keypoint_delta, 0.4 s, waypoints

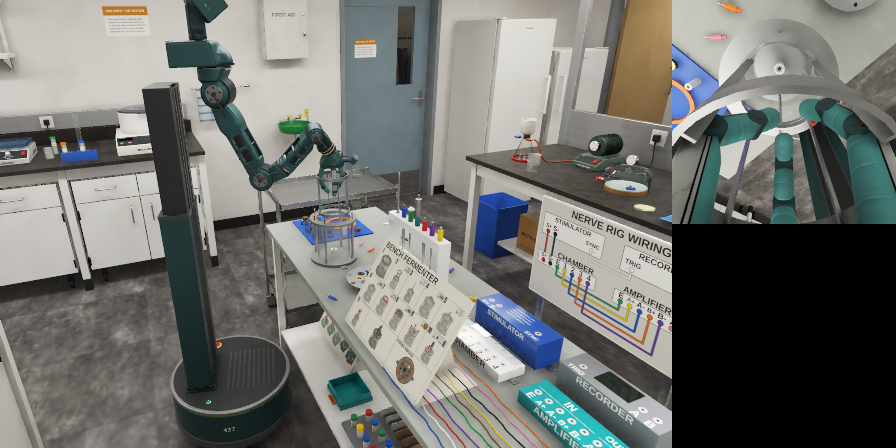R -22 582 1750, 3 100 -5, -79 0 -62, 22, tips 0 -13 149, 22 12 155, -18 10 150. Base. Camera 875, -1 38 92, 100 2 0

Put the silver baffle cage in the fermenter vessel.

R501634502499501506493500498t500499500i501500500m499501500 B500500500
